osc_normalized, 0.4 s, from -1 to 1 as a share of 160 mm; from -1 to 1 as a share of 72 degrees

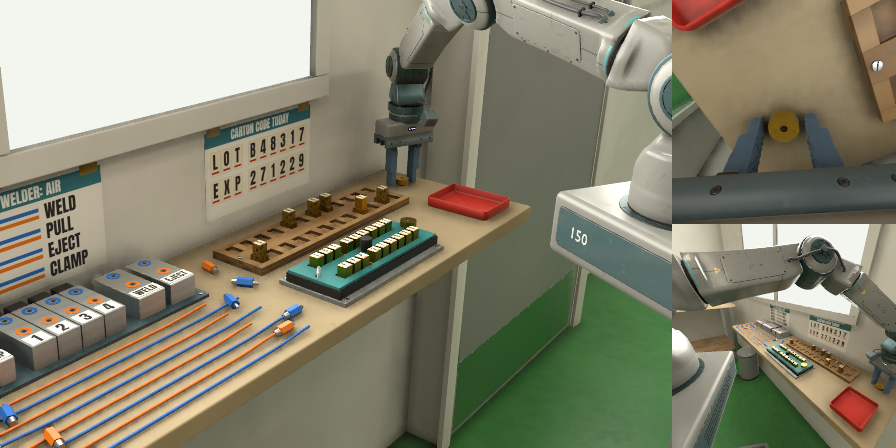R 108 -661 775, 0 0 -100, 99 12 0, 38. Base. Camera 930 763 1329, -40 -84 -37, -91 42 3

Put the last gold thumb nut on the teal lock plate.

[0.000, 0.000, 0.000, 0.000, 0.000, 0.000, 1.00, 0.000, 0.000, 0.000]
